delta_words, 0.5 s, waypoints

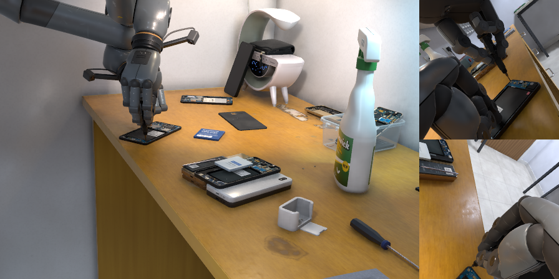R -116 315 1043, 0 100 1, -19 1 -98, 0, tips 20 40 122, 24 52 124, 6 56 125, -14 43 56. L -122 361 1131, 26 88 -39, -48 47 74, 0, tips 23 -43 81, 23 -38 120, 6 -44 75, -13 -40 67. Base. Camera 377, 1 32 95, 100 -4 0

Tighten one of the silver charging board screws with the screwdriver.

R up 2 away 1 tipaway 0t498514494i500495498m500488494r500499500 L left 1 down 6 tipaway 1t501500500i500502499m500500501r500500500 B500500500
